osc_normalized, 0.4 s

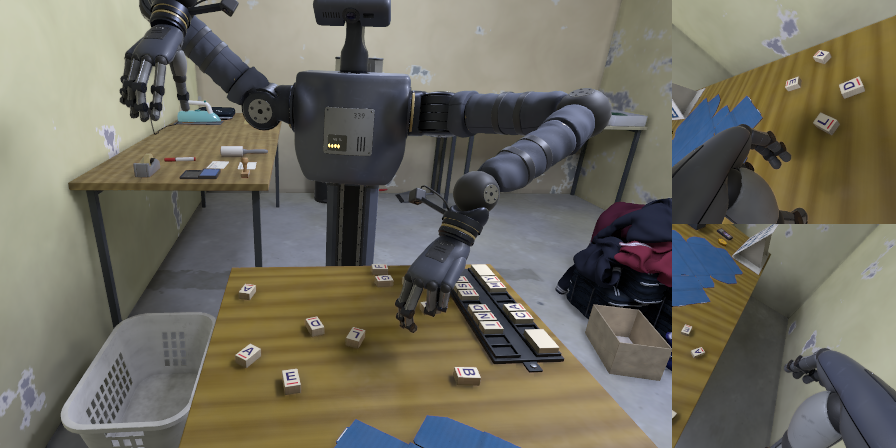R 478 -274 366, 0 0 -100, 100 0 0, 96, tips 15 -12 123, 21 106 124, 4 106 125, -13 107 122, -28 104 102. L 561 182 61, 0 1 -100, -80 59 1, 54, tips 15 -12 124, 24 -81 126, 6 -81 125, -10 -40 66, -21 -39 60. Base. Camera 1180 111 465, -92 -12 -38, -14 99 3

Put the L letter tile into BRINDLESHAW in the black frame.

[0.000, 0.000, 0.000, 0.000, 0.000, 0.000, -1.00, 0.000, 0.000, 0.000, 0.000, 0.000, 0.000, 0.000, 0.000, 0.000, 0.000, 0.000, 0.000, 0.000, 0.000, 0.000, 0.053, -0.448, -0.040, 0.000, -0.003, 0.396, -0.13, 0.000, 0.000, 0.000, 0.000, 0.000, 0.000, 0.000, 0.000, 0.000, 0.000, 0.000, 0.000, 0.000, 0.000, 0.000, 0.000, 0.000, 0.000]
